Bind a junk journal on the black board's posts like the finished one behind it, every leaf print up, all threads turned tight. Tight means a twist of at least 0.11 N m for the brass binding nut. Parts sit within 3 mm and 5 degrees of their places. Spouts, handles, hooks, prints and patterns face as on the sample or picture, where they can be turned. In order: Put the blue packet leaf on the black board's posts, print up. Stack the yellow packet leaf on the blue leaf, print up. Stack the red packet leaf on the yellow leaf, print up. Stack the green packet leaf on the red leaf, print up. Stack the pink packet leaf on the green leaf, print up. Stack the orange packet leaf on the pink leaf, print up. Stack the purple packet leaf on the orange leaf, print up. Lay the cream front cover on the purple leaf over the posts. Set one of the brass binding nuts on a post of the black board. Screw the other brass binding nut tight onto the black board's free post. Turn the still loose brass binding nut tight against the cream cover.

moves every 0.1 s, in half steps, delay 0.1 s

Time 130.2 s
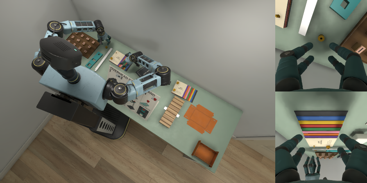C573 R468796413452582532445500416084t518450631i519550631m481550631r481450631e531712341 L422796460501600508400500510036t519526631i519474631m481474631r481526631e362708418

hold
hold
L498520499
L497540500
L497554500502500501500
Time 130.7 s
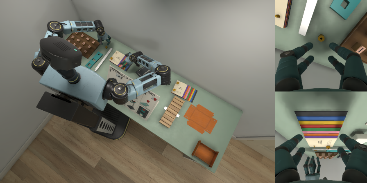C573 R468796413452582531445500416084t518450631i519550631m481550631r481450631e531711341 L422798460501600508400500510036t519526631i519474631m481474631r481526631e363709418

L497554500
L498544499
L498534499
hold
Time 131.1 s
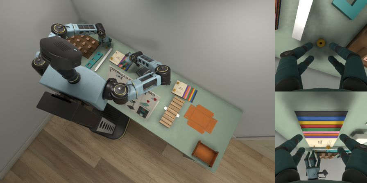C573 R468796413452582531445500416084t518450631i519550631m481550631r481450631e531711341 L421806460500600508400500510036t519526631i519474631m481474631r481526631e366714417

hold
L498502499
hold
hold
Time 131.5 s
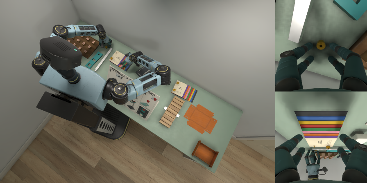C573 R468796413452582531445500416084t518450631i519550631m481550631r481450631e531711341 L421808460500600509400500510036t519526631i519474631m481474631r481526631e367715417

hold
R497518497t500504500i500496500m500496500r500502500 Lt500488500i500512500m500512500r500488500
R497536497500498503500t500510501i500487501m500487501r500512501 L501498498
R497544497t500504501i500495501m500495501r500504501 Lt500494500i500506500m500506500r500494500
R500540497t500500501i500500499m500501500r500501499 Lt500494498i500509497m500509497r500492497
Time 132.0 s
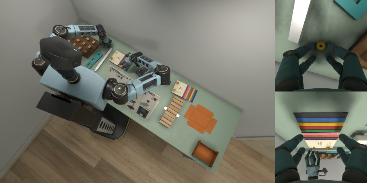C573 R468799413452582531446500416071t518456631i519543632m481543631r481456632e530714342 L422808460500600509400500510018t519517631i519482632m481483631r481517631e367715417

R500530497t500497500i500504500 Lt500489495i500517493m500517493r500484493
R500522497i500503499r500498499 L497496497t500483493i500525488m500524488r500476489
R498516499i500501500m500501500 L497486497t500484493i500525488r500481491
R498514499 L500472497500502497500t500484493i500526487
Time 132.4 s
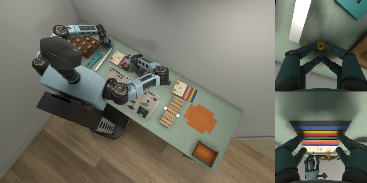C573 R468805412451581531446499416076t518454631i519546631m481546631r481454631e529717342 L422808460500600509400500510014t519514630i519484631m481495627r481506627e367715417

R498512499 L509450492500516497500
L523434486500532500500
L552438471500534500500
Rt501500500 L579450455
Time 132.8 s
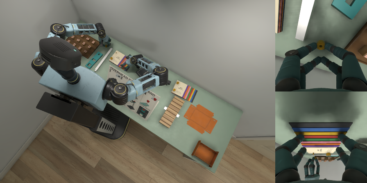C573 R468805413451582531446500416076t518454631i519546631m481546631r481454631e529717342 L424800459502600509402500520014t519514630i519484631m481495627r481505627e365710418

L595474442499492502500
R498510496500500500500 L598494439499462502500
L580514448500446500500
L555524461500446500500
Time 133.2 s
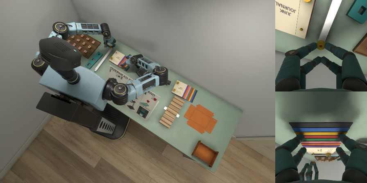C573 R468805413451582531446500416076t518454631i519546631m481546631r481454631e529717342 L439796450501600509401500514014t519514630i519484631m481495627r481505627e376710417

L529522475500462497500
hold
hold
Rt502500500 L500500500500498500500
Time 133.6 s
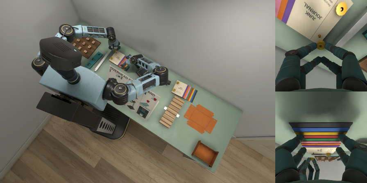C573 R468805413451582531446500416076t518454631i519546631m481546631r481454631e529717342 L444799446500600509400501494014t519514630i519484631m481495627r481505627e380712415

Ri500500501 L500500500
hold
hold
hold
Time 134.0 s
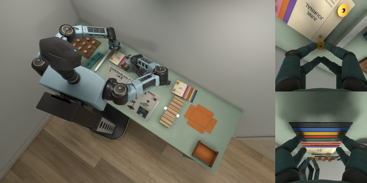C573 R468805413451582531446500416076t519454631i519546631m481546631r481454631e529717342 L444799446500600509400500493014t519514630i519484631m481495627r481505627e380712415

hold
Rt501500501
Ri500499501
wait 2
R498512499 L501504487
Rt500501500 L504506477e494526498
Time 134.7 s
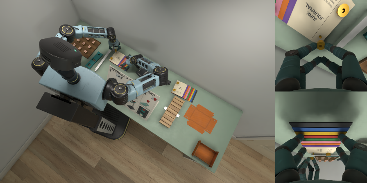C573 R468805413452582531446500416076t519454631i519546631m481546631r481454631e529717342 L444799446500600509400500493014t519514630i519484631m481495627r481505627e380712415

L504508477e490532496
Le493528496
L498506496
L498508499
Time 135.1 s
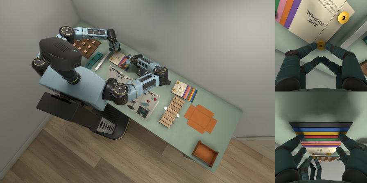C573 R468805413451582531446500416076t519454631i519546631m481546631r481454631e529717342 L445800443500600509400500493014t519514630i519484631m481495627r481505627e378716415

L498510499
Rt501500500 L500510500
L500510500
L497510500
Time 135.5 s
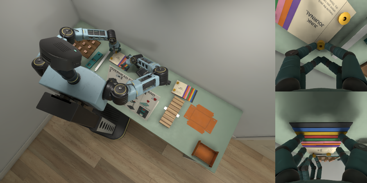C573 R468805413451582531446500416076t519454631i519547631m481546631r481454631e529717342 L445802443500600509400500493014t519514630i519484631m481495627r481505627e379717414

Ri500498500 L498508499
Rt500499500
hold
hold
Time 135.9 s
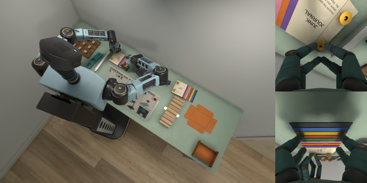C573 R468805413451582531446500416076t518454631i519546631m481546631r481454631e529717343 L445803443500600509400500493014t519514630i519484631m481495627r481505627e379717414

L507500498500548500500
Rt501500501 L515500498500596500500
L521500494500632500500
L519500490500644500500
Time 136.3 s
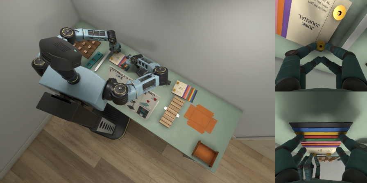C573 R468805413452582531445500416076t518454631i519546631m481546631r481454631e529717342 L446803443503600508406500533014t519514630i519484631m481495627r481505627e379717414

L517500486500650500500
L516500482500652500500
L511500478500652500500
L507500477500652500500
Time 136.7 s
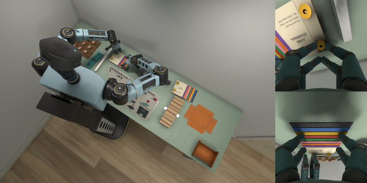C573 R468805413452582532445500416076t518454631i519547631m481546631r481454631e529717342 L449803440508600503463500593014t519515630i519485630m481495627r481505627e379718414

L501500477500650500500
Rt501499500i500497501 L497500476500650500500
L491500476500650500500
L487500481500650500500
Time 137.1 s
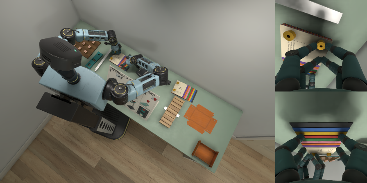C573 R468805413452582532446500416076t518454631i519547631m481546631r481454631e529717342 L449803436507600497545500589014t519515630i519485630m481495627r481505627e379718414

L483500483500652500500
L479500487500652500500
Rt501499500 L478500492499650502500
L477500496499650502500
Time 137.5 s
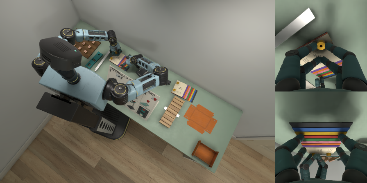C573 R468805413452582531446500416076t519454631i519546631m481546631r481454631e529717342 L446803434502600492597500524014t519515630i519485630m481495627r481505627e379718414

L477500502499650502500
Ri500497501 L476500506498650499500
L480500511498650499500
L483500514500652500500
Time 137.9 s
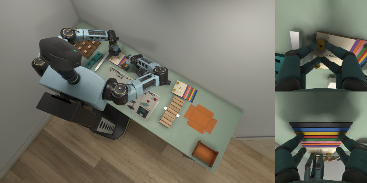C573 R468805413451582531446500416076t519454631i519546631m481546631r481454631e529717342 L443803435495600493582500442014t519515630i519485630m481495627r481505627e379718414

L487500518500652500500
L490500521500650500500
L494500522499650502500
L500500521499650502500
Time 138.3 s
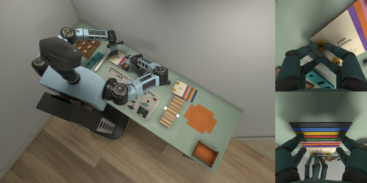C573 R468805413451582531446500416076t519454631i519546631m481546631r481454631e529717342 L441803438492600499510500400014t519515630i519485631m481495627r481505627e380717414

L504500520500650500500
L508500521500652500500
L512500516500652500500
L515500513500644500500
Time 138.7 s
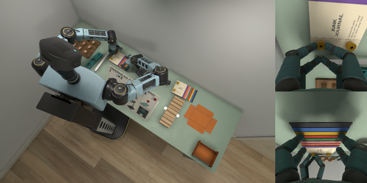C573 R468805413451582531446500416076t519454631i519546631m481546631r481454631e529717342 L442803441494600506431500427014t519515630i519485631m481495627r481505627e380716414

L512500508500604500500
Rt501500501
hold
Ri500498500 L500500500500506500500
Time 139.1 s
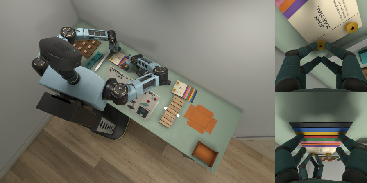C573 R468805413452582531446500416076t519454631i519546631m481546631r481454631e529717342 L444803442497600508406500465014t519515630i519485631m481495627r481505627e380716414

hold
hold
Rt501500500
Lt500492498i500514495m500507497r500493497
Ri500497501 L500498500t500499500i500499500m500499500r500500501
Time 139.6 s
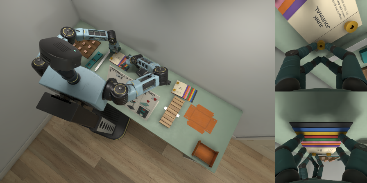C573 R468805413452582532446500416076t519454631i519547631m481546631r481454631e529717343 L444803442497600508406500465015t519515630i519484631m481494627r481506627e380716414

L497498497500474500500t500502500i500498500m500498500r500502500
L490498494500428500500t500504500i500496500m500496500r500504500e504494501
L486500488500388500500
L486500485500364500500
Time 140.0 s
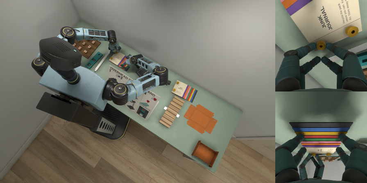C573 R468805413452582531446500416076t519454631i519546631m481546631r481454631e529717342 L442803442495600507421500438022t519519631i519481631m481491628r481509628e380715414

L487500481500354500500m500493502r500507502
L490500481500350500500t500501500i500499500m500491503r500509503
Rt500499500i500496501 L494500479500350500500m500491503r500509503
L500500479500350500500t500501500
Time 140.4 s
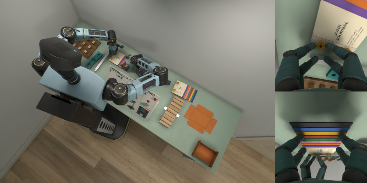C573 R468805413452582531446500416076t519454631i519546631m481546631r481454631e529717342 L441803438492600501493500400025t519520631i519480631m481483630r481517630e380716414

L504500480500350500500m500496501r500504501
L509500481500350500500
Rt501500500 L512500484500348500500
L516500485500348500500
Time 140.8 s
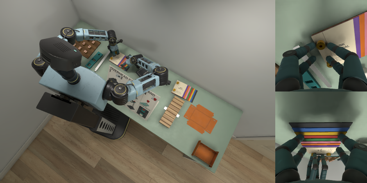C573 R468805413451582531446500416076t518454631i519546631m481546631r481454631e529717342 L442803435494600494571500429025t519521631i519479631m481480631r481520631e380717414

L519500490500350500500
Ri500497500 L521500494500350500500
L520500499500350500500
L520500504500350500500
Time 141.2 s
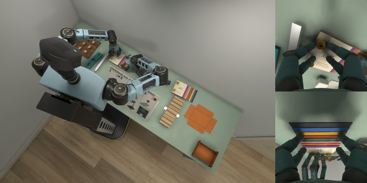C573 R468805413451582531446500416076t518454631i519546631m481546631r481454631e529717342 L446803434501600492600500507025t519521631i519479631m481479631r481521631e379718414

Rt501501500 L519500509500350500500
Ri500497501 L518500513500350500500e501496498
L514500515500348500500
L511500518500348500500
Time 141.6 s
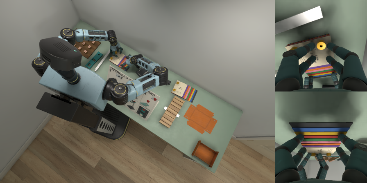C573 R468805413451582531446500416076t519454631i519546631m481546631r481454631e529717343 L449803436506600495560500580025t519521631i519479631m481479631r481521631e379718414

L506500521500350500500
L502500523501350498500
L497500521501350498500
L491500519500348500500
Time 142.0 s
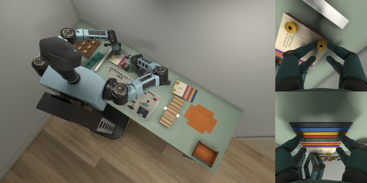C573 R468805413451582531446500416076t519454631i519546631m481546631r481454631e529717343 L450803439508600502479500598025t519521631i519479631m481479631r481521631e379718414

L487500518500348500500
Rt501501501 L484500515500350500500
L481500513500350500500
L479500508501350498500
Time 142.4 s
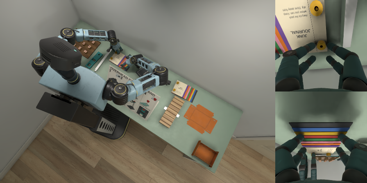C573 R468805413451582531446500416076t519454631i519546631m481546631r481454631e529717342 L447803442504600507412500548025t519521631i519479631m481479631r481521631e379718414

L482500505501374498500e504496501
L487500502500420500500
L494498500500462500500
hold
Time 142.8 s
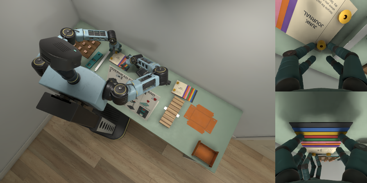C573 R468805413452582531446500416076t519454631i519546631m481546631r481454631e529717343 L445803443500600508400500495025t519521631i519479631m481479631r481521631e380717414

hold
hold
L497502500t500496500i500505500m500505500r500495500
Ri500496501 L497502500500502500500
Lt500496500r500495500
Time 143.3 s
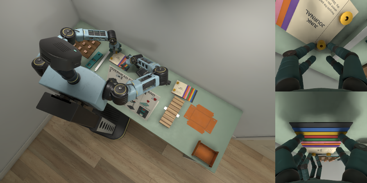C573 R468805413452582531446500416076t519454631i519546631m481546631r481454631e529717343 L445803443499600509400500493021t519519631i519481631m481481631r481519631e379717414

L500502500500510500500t500496500i500499500m500505500r500495500
L507502498500548500500t500498499i500504499m500503499r500497499
L513502498500592500500t500494497i500512495m500510496r500491496
L518502495500626500500t500490496i500520492m500515493r500485493
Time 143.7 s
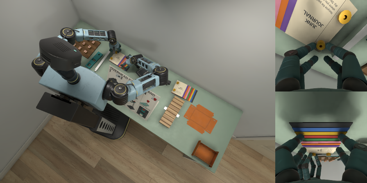C573 R468805413452582531446500416076t519454631i519546631m481546631r481454631e529717343 L445803443501600509400500508018t519516631i519482631m481486630r481513631e379717414

L518500492500642500500t500489496i500520492m500515493r500485493
L516500488500648500500t500488496
L514500483500650500500
L510500479500650500500
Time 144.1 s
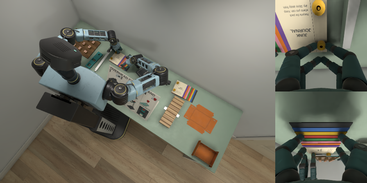C573 R468805413452582531446500416076t519454631i519546631m481546631r481454631e529717343 L448803441506600506435500576015t519515630i519485631m481494627r481506627e379718414

L506500478500650500500
L501500477500652500500
L496500478500652500500
L492500479498652499500
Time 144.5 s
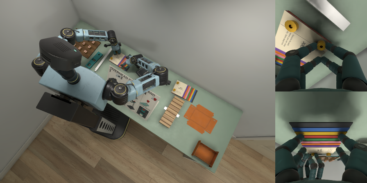C573 R468805413452582531446500416076t519454631i519546631m481546631r481454631e529717343 L449804438508600499515500599015t519516630i519485631m481494627r481506627e379718414

L487500481497650500500
L485500484500650500500
L482500487500650500500
L478500492500650500500
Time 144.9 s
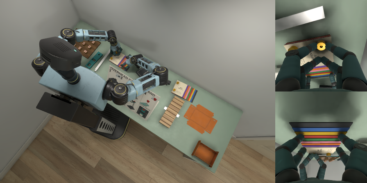C573 R468805413452582531446500416076t519454631i519546631m481546631r481454631e529717343 L447804435504600493585500553015t519516630i519485631m481494627r481506627e379718414

Rt500501500 L477500496500652500500
L477500502500652500500
L478500504499652502500
Rt501501500 L481500510499650502500
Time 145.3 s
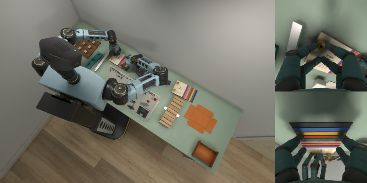C573 R468805413451582531446500416076t518454631i519546631m481546631r481454631e529717342 L444804434498600493596500471015t519515630i519485631m481494627r481506627e379718414

L483500514499650502500
L486500517500650500500
L489500519498650499500
L493500520498650499500
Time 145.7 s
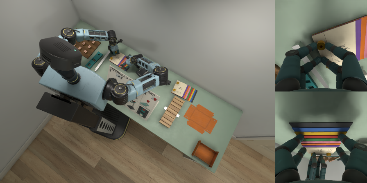C573 R468805413451582531446500416076t518454631i519546631m481546631r481454631e529717342 L441804436492600497541500409015t519515630i519484631m481494627r481506627e380717414

L497500521499650502500
L503500521500652500500
L508500521500652500500
L511500518500652500500
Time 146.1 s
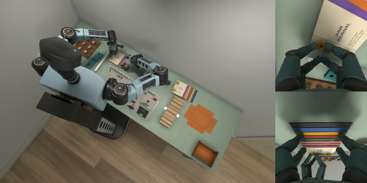C573 R468805413451582531446500416076t519454631i519546631m481546631r481454631e529717343 L441804440492600503458500409015t519515630i519484631m481494627r481506627e380716414

L514500515500642500500
L511500509500604500500
Rt501501501i500496500
hold
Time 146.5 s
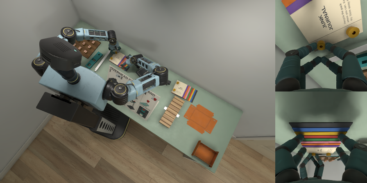C573 R468805413451582531446500416076t519454631i519546631m481546631r481454631e529717343 L443804442497600507408500460015t519515630i519484631m481494627r481506627e380716414

hold
hold
Ri500496501
Lt500494498i500510496m500504498r500496498
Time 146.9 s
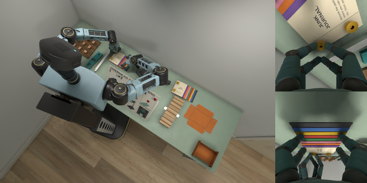C573 R468805413452582532446500416076t519454631i519546631m481546631r481454631e529717343 L444804442497600508406500465015t519515630i519484631m481494627r481506627e380716414

Lt500499500i500499500m500499500r500499500
L496498499500474500500t500502500i500498500m500498500r500502500
L491498495500430500500t500504500i500496500m500496500r500504500
L487498491500388500500t500504500r500504500e503496500
L485500484500364500500
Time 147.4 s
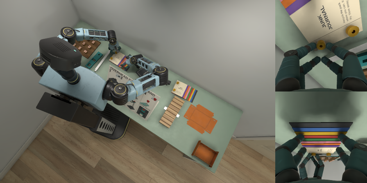C573 R468805413452582531446500416076t519454631i519546631m481546631r481454631e529717343 L442803442495600506421500438023t519519631i519480631m481490627r481509627e380716414

L487500481502354501500t500501500m500494502r500506502
Rt501501500 L490500478500350500500m500492503r500508503
L496500478500350500500t500501500m500492503r500508503
L500500479500350500500m500494502r500506502
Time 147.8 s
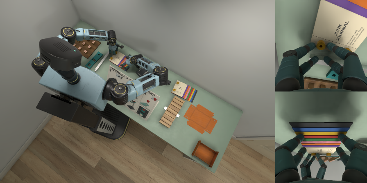C573 R468805413452582531446500416076t519454631i519546631m481546631r481454631e529717343 L441803438492600501493500400025t519520631i519479631m481483630r481516630e380716414

L504500480500350500500m500496501r500504501
L509500481500348500500
L512500484500348500500r500502500
Ri500495501 L516500485500350500500
